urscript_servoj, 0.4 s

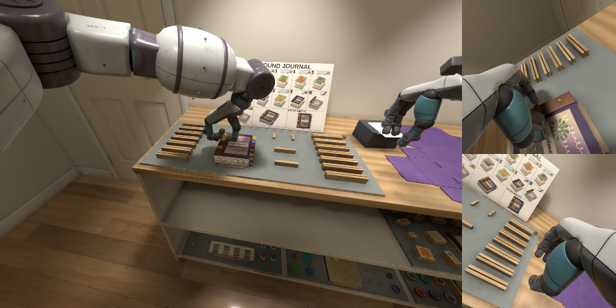R joints 150 70 -100 113 -104 71 -133, 742 -353 172, 0 0 -100, 100 0 0, 40, tips 22 28 153, 30 88 154, 6 88 154. L joints 146 26 -114 91 93 -105 154, 788 144 58, 1 -5 -100, 9 -100 5, 11, tips 24 -36 133, 26 -81 135, 8 -54 92. Torso joints 269. Base. Camera 266 14 411, 78 15 -61, 18 -98 0
servoj([2.6139, 1.2206, -1.7449, 1.9800, -1.8184, 1.2395, -2.3277]) # right
rq_move(170) # right
set_thumb([0.022, 0.028, 0.153]) # right
set_index([0.030, 0.088, 0.154]) # right
set_middle([0.006, 0.088, 0.154]) # right
servoj([2.5506, 0.4518, -1.9938, 1.5932, 1.6193, -1.8410, 2.6933]) # left
rq_move(232) # left
set_thumb([0.024, -0.036, 0.133]) # left
set_index([0.026, -0.081, 0.135]) # left
set_middle([0.008, -0.054, 0.092]) # left
set_torso([0.269])
set_base([0.000, 0.000, 0.0000])

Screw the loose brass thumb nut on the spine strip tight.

rq_move(169) # right
servoj([2.5488, 0.4435, -1.9965, 1.5855, 1.6232, -1.8524, 2.6954]) # left
rq_move(240) # left
set_thumb([0.024, -0.039, 0.133]) # left
set_index([0.026, -0.077, 0.135]) # left
set_middle([0.008, -0.055, 0.092]) # left
set_base([0.000, 0.000, 0.0002])
